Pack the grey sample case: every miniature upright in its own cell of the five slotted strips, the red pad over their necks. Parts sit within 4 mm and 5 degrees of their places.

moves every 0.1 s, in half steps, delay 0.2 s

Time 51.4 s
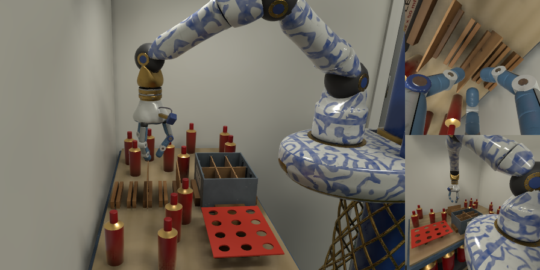C518 R470582474500600501402501480024t500480647i517510646m483510646e540483456

R498516500500502500500
hold
hold
hold
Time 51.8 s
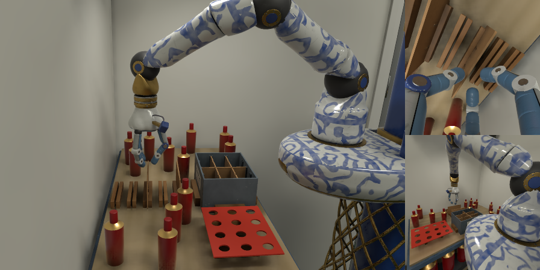C518 R467587474500600500401500486024t500480647i517510646m483510646e537487456

R502524500t500503500i498499500m502499500e496512492
R500546500t500505500i496498500m504498500e490524493
R500542500t500505500e490522497
R500526500t500505500i496497500m504498500
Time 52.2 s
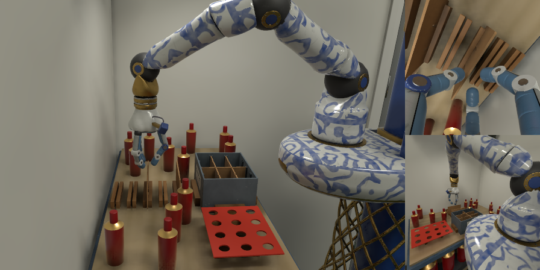C518 R467589473500600500401500486023t500480647i517510646m483510646e537488456

R502512500t500505500i496497500m504498500
R500504500t500505500i496497500m504497500
Rt500505500i495498500m504497500
Rt500505500i495497500m504497500
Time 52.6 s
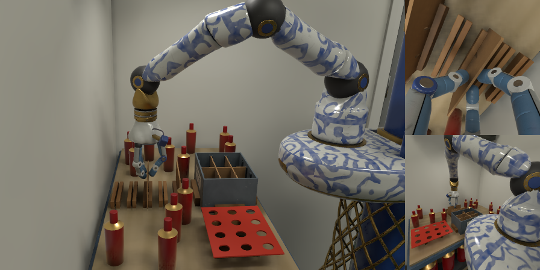C518 R467596473500600500401500486012t500487647i513507647m487508647e535491455

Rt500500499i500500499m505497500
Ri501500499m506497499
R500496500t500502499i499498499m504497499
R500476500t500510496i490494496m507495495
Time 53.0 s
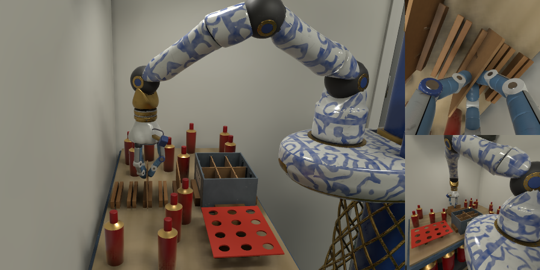C518 R467596473500600500401500486005t500490648i509506647m491506648e535491455

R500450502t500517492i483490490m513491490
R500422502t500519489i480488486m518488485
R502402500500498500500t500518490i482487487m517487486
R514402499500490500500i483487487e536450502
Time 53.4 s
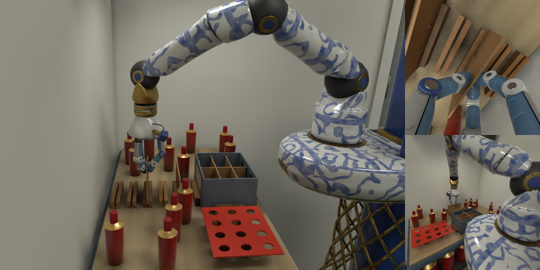C518 R467591474500600500401500486001t500491647i506505646m494505647e536489456

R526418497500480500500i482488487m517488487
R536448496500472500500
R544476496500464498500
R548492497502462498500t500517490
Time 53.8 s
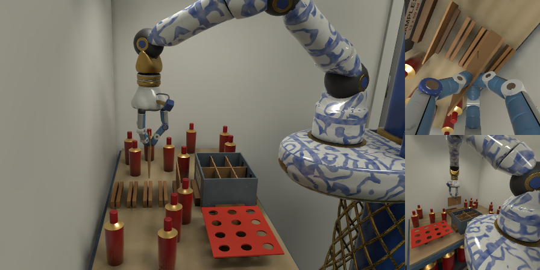C518 R470571473499600500402499479000t500491647i505505645m495504646e544478457

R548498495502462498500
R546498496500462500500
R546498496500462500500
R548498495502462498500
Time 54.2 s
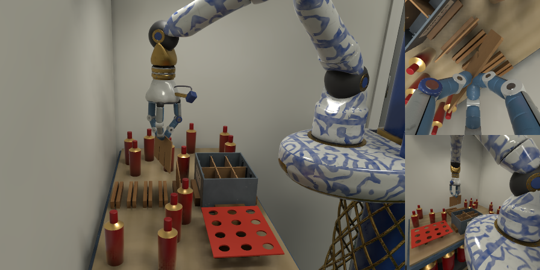C518 R480568473499600500412500453000t500491647i505505645m495504646e552469458

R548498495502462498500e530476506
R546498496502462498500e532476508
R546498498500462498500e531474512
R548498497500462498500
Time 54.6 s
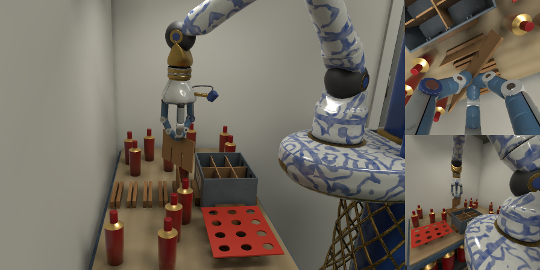C518 R490568472499600501428500430000t500491647i505505645m495504646e559463460

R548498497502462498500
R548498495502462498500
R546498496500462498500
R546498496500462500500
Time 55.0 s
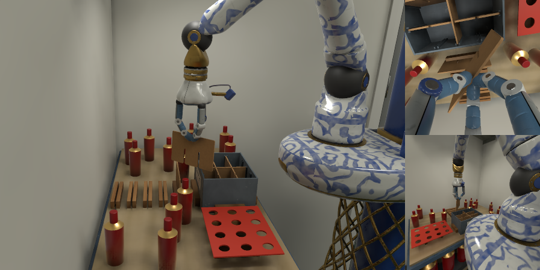C518 R500567471499600501451501413000t500491647i505505645m495504646e566457464

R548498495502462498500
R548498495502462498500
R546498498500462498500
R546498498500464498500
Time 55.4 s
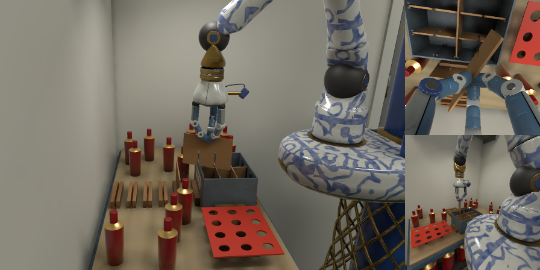C518 R510567470499600502478502403000t500491647i505505645m495504646e573452469

R544500496502466498500
R534504496502472498500
R522508499500480498500
R512510499
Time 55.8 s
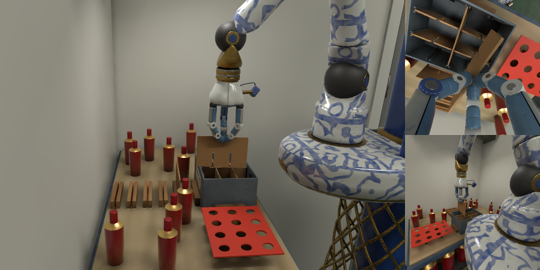C518 R520567469499600502505502400000t500491647i505505645m495504646e580449474

R504510500
R502506500500500500500
hold
hold
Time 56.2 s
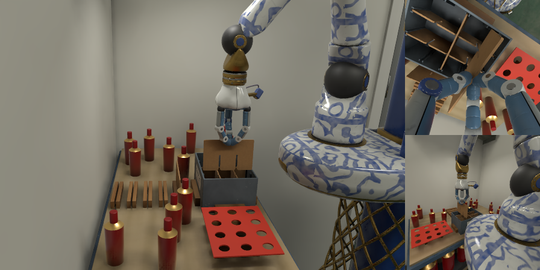C518 R523569469500600502514502401000t500491647i505505645m495504646e580448475

hold
hold
R498500502500498500500
R498502506500496500500
R500504504
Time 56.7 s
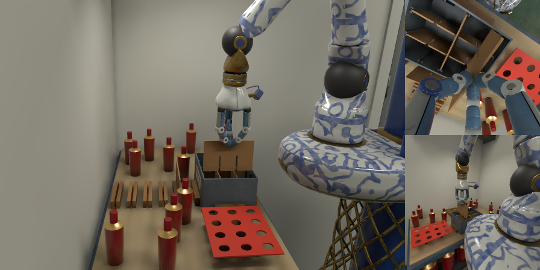C518 R523569469500600502514502401000t500491647i505505645m495504646e580448475

R500508502
R500510500
R500510500
R500508500
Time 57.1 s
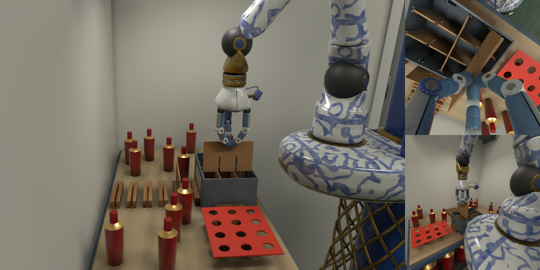C518 R523570470500600502515502401000t500491647i505505645m495504646e579449475

R500508500
hold
hold
hold
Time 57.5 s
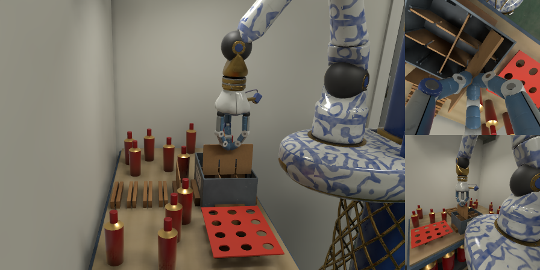C518 R523572470500600502515502401000t500491647i505505645m495504646e578449474

R502518500
R502536500502500502500
R500554498e466522466
R502564498502500502500
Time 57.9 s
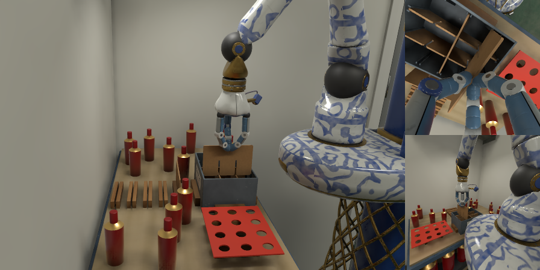C518 R523574470500600502515502401000t500491647i505505645m495504646e577450473

R502566498502500502500
R502556498502500502500
R502540500
R500524500
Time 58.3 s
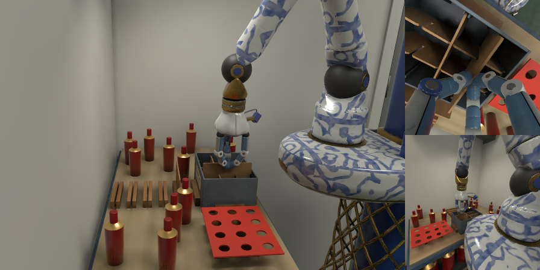C518 R523587469499600504516504401000t500491647i505505645m495504646e568456466

R500510500
hold
hold
Rt500509495i491494494m509494494
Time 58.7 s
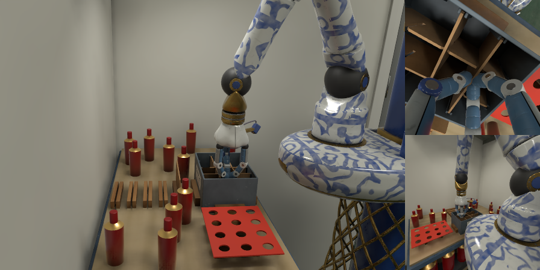C518 R523593469498600505515505401000t500491647i505504645m495504646e563459464

R500498500t500501500i499500500m501500500
Rt500499500i501500500m499500500
Rt500499500i502501500m499501500
R500498500t500498499m499501499
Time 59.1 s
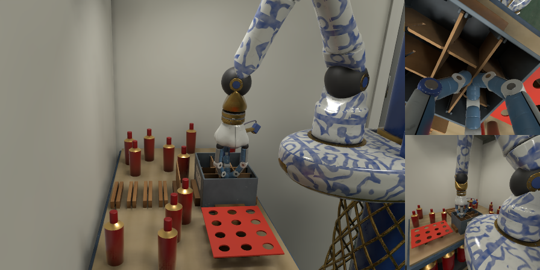C518 R523593469498600505515505401001t500490648i505505646m493505646e563459464

Rt500498499i503501500m498501499
R500496498t500497499i503501500
R500494498i503501500
R500490500t500499500m498501500
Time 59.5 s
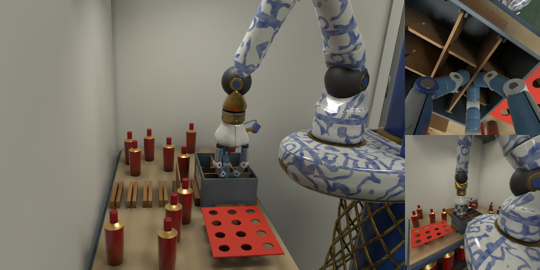C518 R523592469498600505515505401006t500487647i507506645m491506646e564458464

R502484500i502501501m498501501
R502476500i502500501
R500472500i502500501m498500501
R500482500
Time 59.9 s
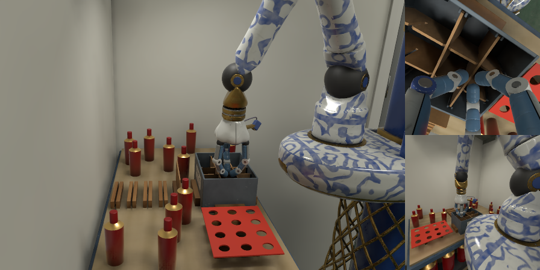C518 R523590469498600505515505401010t500485647i510507646m489507646e566457464

Ri502500500
hold
Ri501500500
R498500502t500497500i503502500m497502500
R492498502500508500500t500495500i505503500m495503500
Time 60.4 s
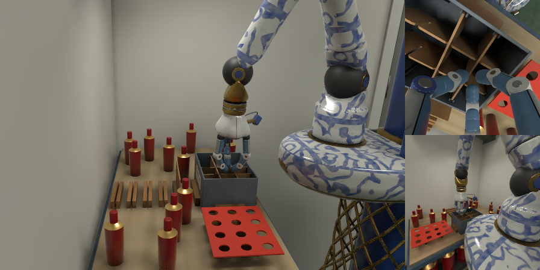C518 R523587469498600505515505401012t500485647i512507646m488507647e569455466

R486496503500518502500t500495500m495503500
R480496505498528502500
R474496505498534500500
R470496508498536500500e489512485
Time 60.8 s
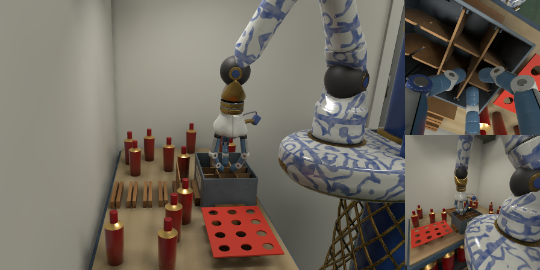C518 R521586469498600505507505400022t500481647i516509646m484509646e568456465

R472496506498536502500
R472494506498536502500
R472494507498538502500
R472496507500538500500
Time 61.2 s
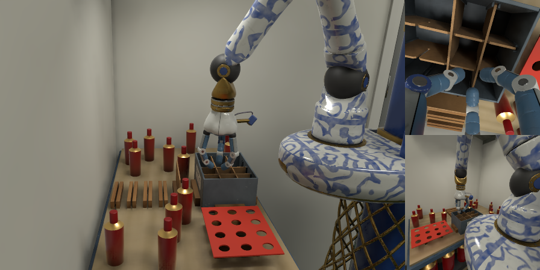C518 R515585471498600504480503402023t500480647i517510646m483510647e566458463

R472496506500536500500
R472496506498536502500
R470494508498536502500
R470494508498536500500
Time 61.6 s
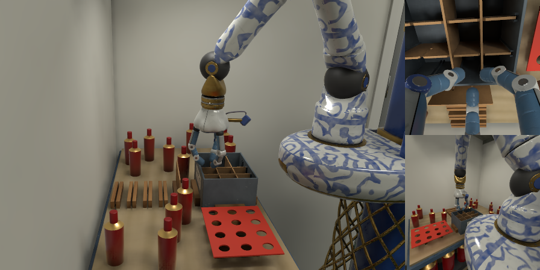C518 R509584472499600503454503411023t500480647i517510646m483510647e563460460

R472496506498536500500
R472496506498536502500e487516485
R472496507500536502500
R472494507500536500500
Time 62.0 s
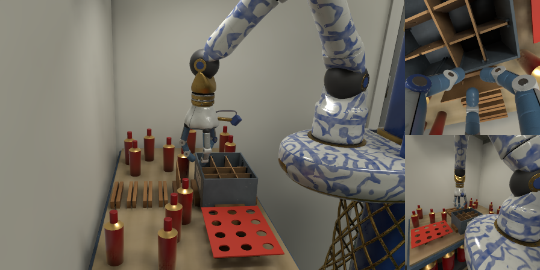C518 R503583473499600502432501427023t500480647i517510646m483510647e560463459

R472494507498538500500
R472496507498538500500
R470496506498536502500
R470496506498536500500
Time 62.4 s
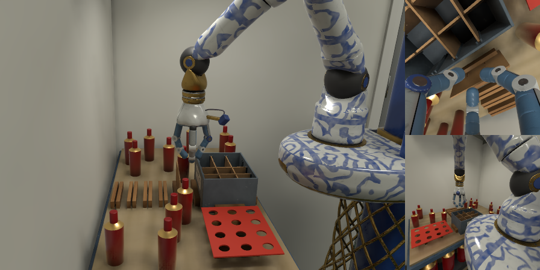C518 R497582475500600501414500448023t500480647i517510646m483510647e557466456

R472496507498536500500
R474500507500534500500
R476506505500530500500
R484520503500520500500e481522489
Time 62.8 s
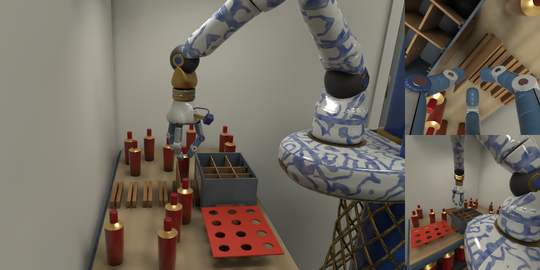C518 R491582476500600500404500473023t500480647i517510646m483510647e553470455

R494530502e483520491
R498524500500502502500e490514495
R500514500
hold
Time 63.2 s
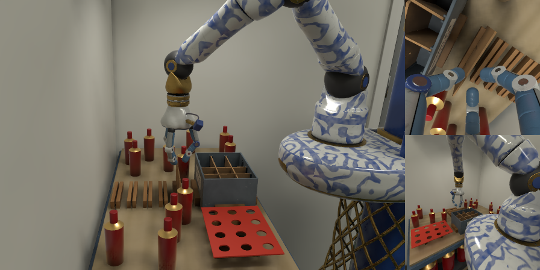C518 R488586477501600500401501485023t500480647i517510646m483510647e549475453

hold
hold
R500524500t500505500i496498500m504497500
R500546500500502500500
R500542500t500505500m504497500
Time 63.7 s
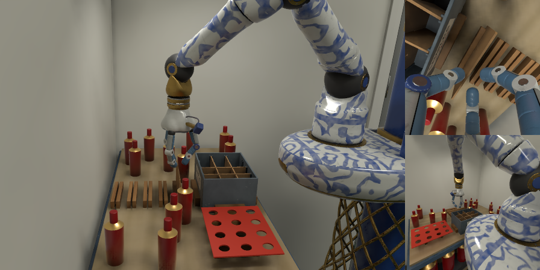C518 R488587477500600500401500485023t500480647i517510646m483510647e549475452

R500526500t500505500i496498500m505498500
Rt500505500i496498500m505498500
R500504500t500505500i496498500m505498500
R500500500t500505500i496498500m505497500
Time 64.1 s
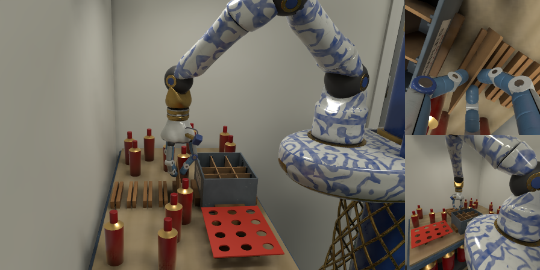C518 R488595476500600500401500486013t500486647i513508646m487507647e545479452

Rt500500499i496497500m501499500
Ri496497500m500499499
Rt500500499i495496500
R500496500t500504499i497498498m504497498
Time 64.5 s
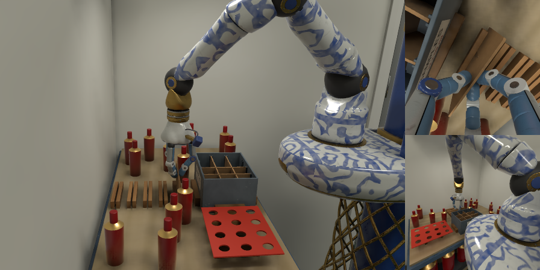C518 R488596477500600500401500486005t500490647i509506647m491506648e545480452

R500476500t500510495i491494493m512493493
R500450500t500516491i484490487m519489488
R502422500t500517490i482488486m519488487e534464502
R502404502500498500500t500516491m517488488e542458506
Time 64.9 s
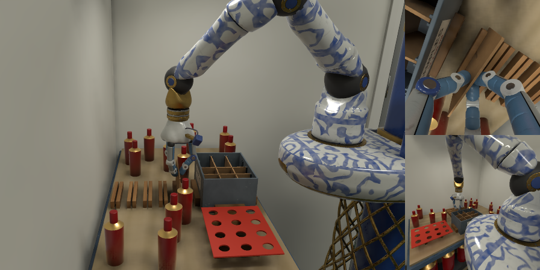C518 R488594476500600500401500486002t500489647i506505647m493505646e546478452

R508406504500488498500e543454512
R514422507500478498500e539456518
R521448511500470500500i483489487e531464520
R527474513500464498500
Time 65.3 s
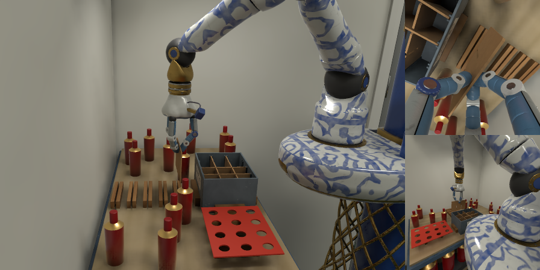C518 R489576477499600500402499483000t500491646i506504646m495504645e554469454

R527488513502462498500
R527494513502462500500
R527498513500462500500
R527498513500462498500i484488488m516488488
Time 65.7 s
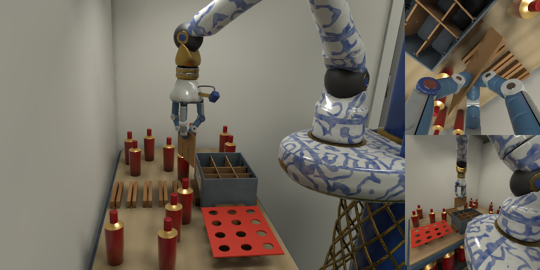C518 R494568479500600500409500459000t500491646i506504646m495504645e560463459

R525498513502464498500
R527498511502464500500
R527498513502462500500
R527498515500462498500
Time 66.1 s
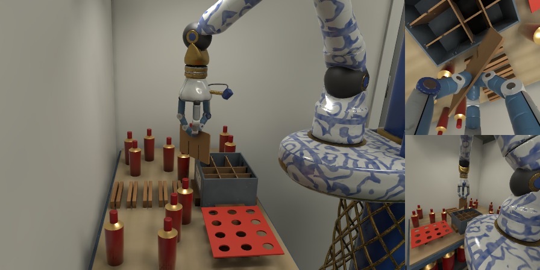C518 R499568482500600501424500435000t500490646i506504646m495504645e564458464

R527498513500462498500m515487488
R527498513502462500500e519488515
R527498513502462500500
R527498513502462498500
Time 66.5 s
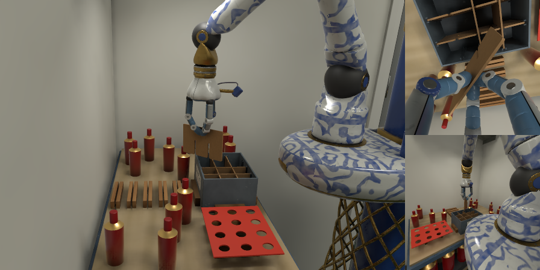C518 R505567485500600501445501416000t500490646i506504646m495504645e568454469

R527498513500462498500
R527498513500462498500
R527498513502462498500
R527498513502464498500i485487488m515486488
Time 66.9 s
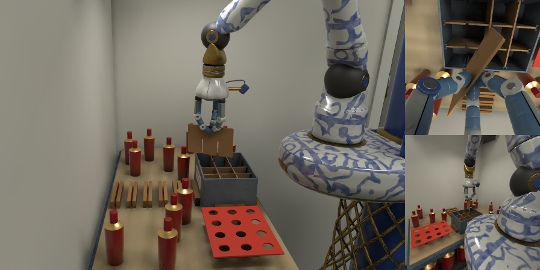C518 R511567488499600502471502404000t500490646i506504646m494504645e572452473

R527498511500464500500
R525500511500466500500
R519504509502472498500
R512508507502482498500
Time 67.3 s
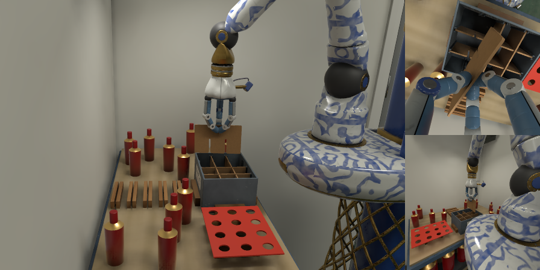C518 R516567490499600502498502400000t500490646i506503645m494503645e576449478

R506510504500490498500
R504510502500496500500
hold
hold
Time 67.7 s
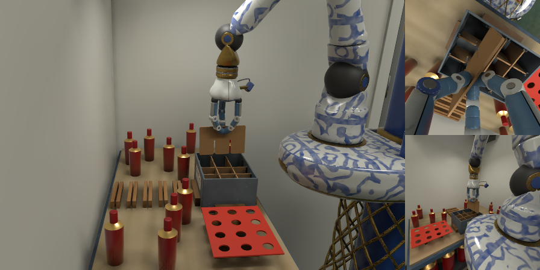C518 R519568492500600503514503401000t500490646i506503645m495503645e577449480

hold
hold
hold
R496508500
R494516500500502500500t501516491i486487489m514486488
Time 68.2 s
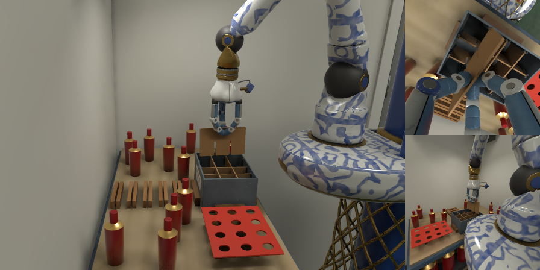C518 R520569492500600503514503401000t500490646i506503645m495503645e577449479

R496518500
R500514500
R500512500
R500512500
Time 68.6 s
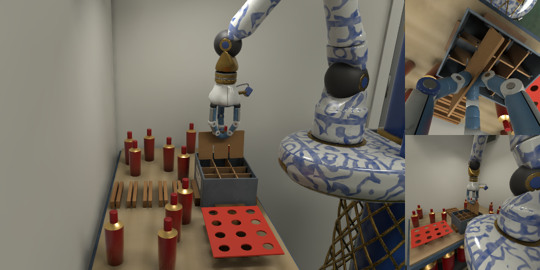C518 R519572492500600503513503401000t500490646i506503646m494503645e574450478

R500512500
R500508500
R500504500
Rt501517491m513485489
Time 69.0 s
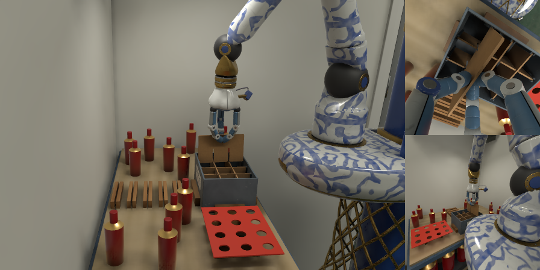C518 R519575492500600503513503401000t500490646i506503646m494503645e572451477

hold
hold
R500520500500500502500t500516491i482490487m518490487
R502544500e469516486
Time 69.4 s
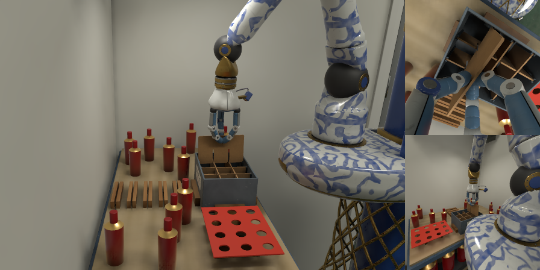C518 R519575492500600503513503401000t500490647i506503646m494503645e571451477

R502564500498500504500e451524487
R502572500498500506500
R504560502
R502542502500500504500
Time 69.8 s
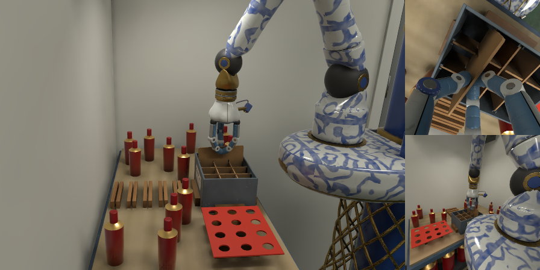C518 R519585492498600503513503401000t500490646i506504646m495504645e565454475

R502520500
R502506500
hold
hold
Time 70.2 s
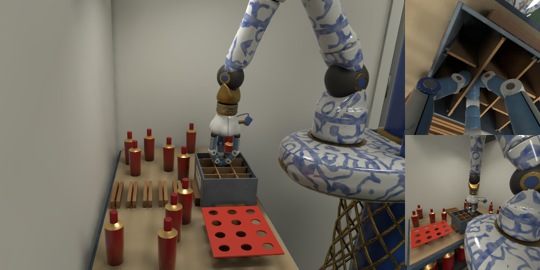C518 R519593492496600503513503401000t500490646i505504645m495504645e557458476

Rt500508496i491495494m509494494
R500498500t500501500i499500500m501500500
Rt500499500i501500500m499500500
Rt500499500i502500500m499500500
R502498500t500498499i502501499m499500499
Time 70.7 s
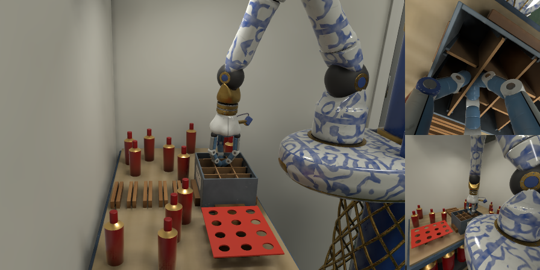C518 R519593492496600503513503401001t500489647i506504646m494505646e557458476

Rt500498499i503501499m498501499
R500496498t500498499i503501500
R500494498i504501501
R500488500t500501500
R500484500t500501501i503501501m498501501
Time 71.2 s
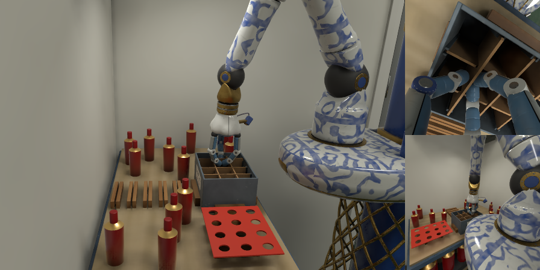C518 R520593492496600503513503401006t500486646i507505645m491505645e558458476

R500476500i502501501
R500474500i502501501m497501501
R500482500t500499500
hold
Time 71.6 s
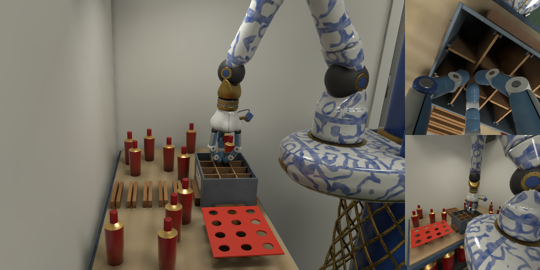C518 R520589492495600503513503401009t500486647i511506646m490506646e561456476

hold
hold
R484494507498508500500t500498500i503502500m498502500
R465488514498518498500t500493500i507504500m493504500
